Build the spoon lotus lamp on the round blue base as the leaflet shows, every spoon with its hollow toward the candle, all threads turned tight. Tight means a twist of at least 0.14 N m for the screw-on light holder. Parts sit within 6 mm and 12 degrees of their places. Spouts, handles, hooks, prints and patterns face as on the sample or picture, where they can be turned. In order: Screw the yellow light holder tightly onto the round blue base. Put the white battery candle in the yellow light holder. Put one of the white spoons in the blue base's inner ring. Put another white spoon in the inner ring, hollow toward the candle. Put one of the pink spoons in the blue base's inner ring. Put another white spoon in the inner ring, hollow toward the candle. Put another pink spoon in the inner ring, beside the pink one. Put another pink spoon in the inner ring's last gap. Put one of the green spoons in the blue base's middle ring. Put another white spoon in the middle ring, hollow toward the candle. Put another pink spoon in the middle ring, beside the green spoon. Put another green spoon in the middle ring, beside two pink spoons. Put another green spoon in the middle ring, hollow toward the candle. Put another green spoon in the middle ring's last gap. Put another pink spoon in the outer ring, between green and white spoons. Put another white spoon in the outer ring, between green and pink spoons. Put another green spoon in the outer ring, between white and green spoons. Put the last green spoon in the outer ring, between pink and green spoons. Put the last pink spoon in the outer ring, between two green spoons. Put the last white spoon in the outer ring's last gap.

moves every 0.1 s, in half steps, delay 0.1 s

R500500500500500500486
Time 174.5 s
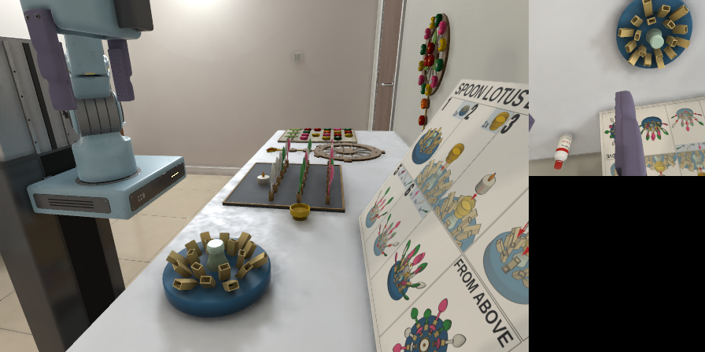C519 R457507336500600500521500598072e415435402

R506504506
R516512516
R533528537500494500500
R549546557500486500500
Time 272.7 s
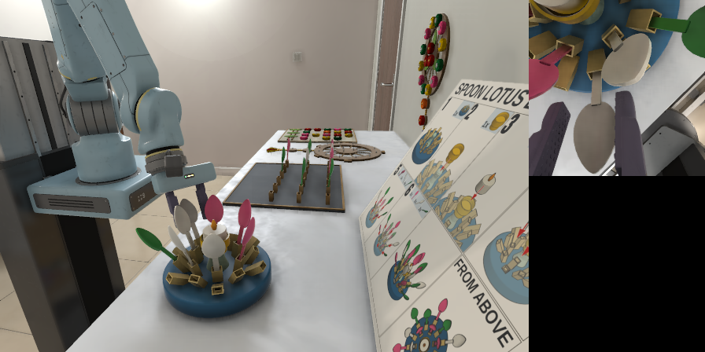C519 R460562363523592468422498438040e415441391

R498460508502496502500
R502462508
R510462516500494500500
R517468526500488500500e485482528
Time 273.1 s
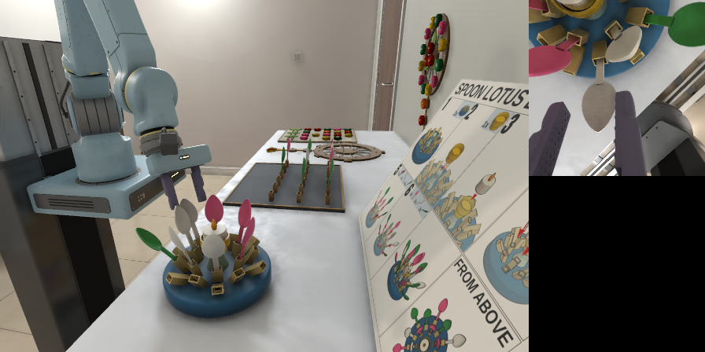C519 R459553365523592470423498436040e416434404

R523476539502480502500e464490497
R531486555504464504500
R538492569506448506500
R540496571506440508500
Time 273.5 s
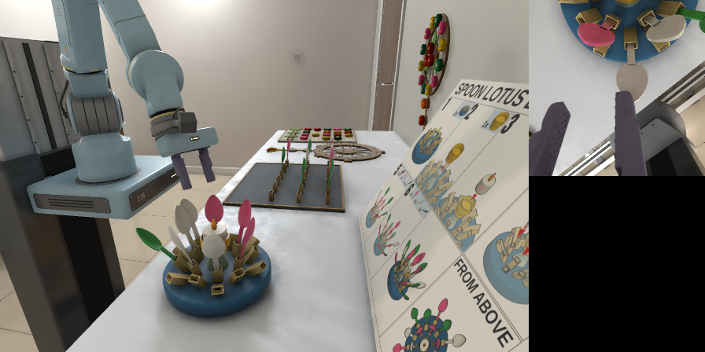C519 R464548373527593474434498425040e411432407

R538498567504434508500
R540500569504428510500
R544500577504418512500
R548502585502410512500
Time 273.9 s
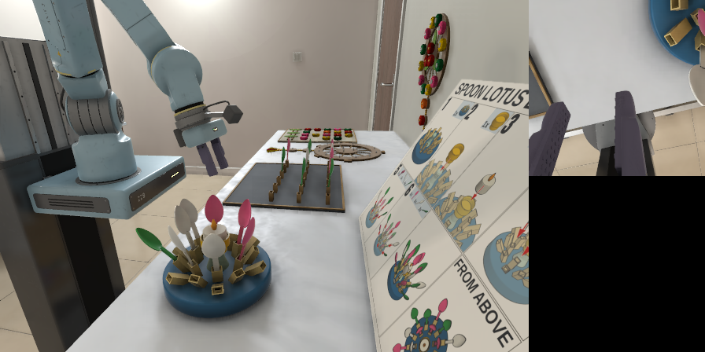C519 R473547389529595491477498403040e406436396

R548502589500408512500
R548504593498406512500
R544504595496406512500e569564458
R544504595494406512500e583560476
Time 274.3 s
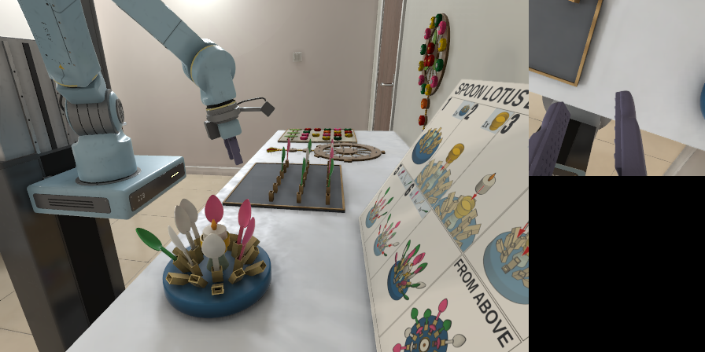C519 R483547408519598508544499410040e412448382

R542504595490408510500e592554496
R540504597490408506500
R538504597488408504500
R534504595488408504500
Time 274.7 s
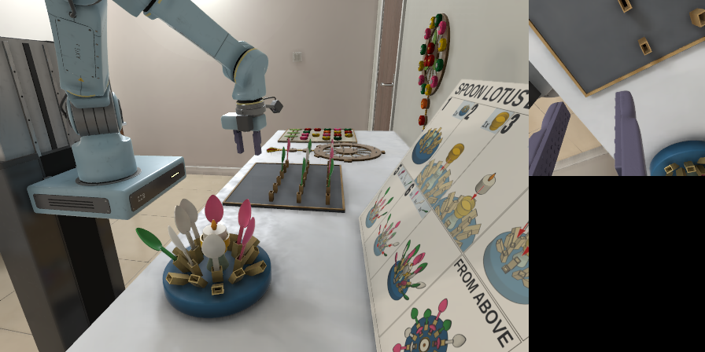C519 R493548431504599510595499468040e436462382

R532504597486410502500e591540546
R532504597488410498500e587540550
R532502599488408496500e578530562
R530502595488408494500
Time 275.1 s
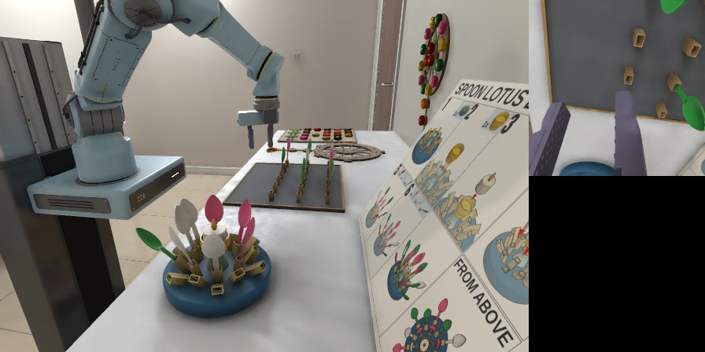C519 R499549449500600502596499528040e451468389

R528502597488408492500
R528500599490408490500
R531498605494418490500e558544563
R535498609496430492500e558548571
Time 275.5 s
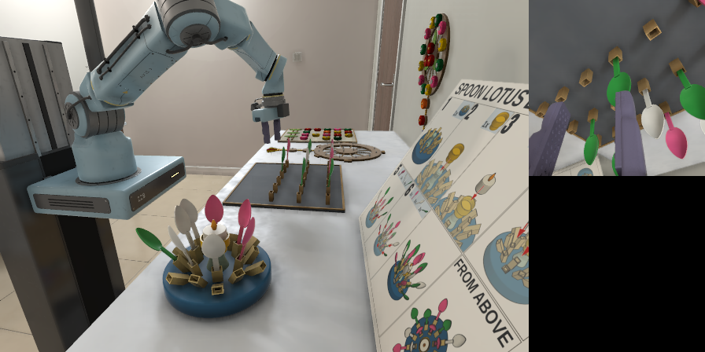C519 R505549471507600495556500583040e465475404

R535502603498452494500e550538577
R532506585498478496500e536526571
R525512555500494498500
R515516528
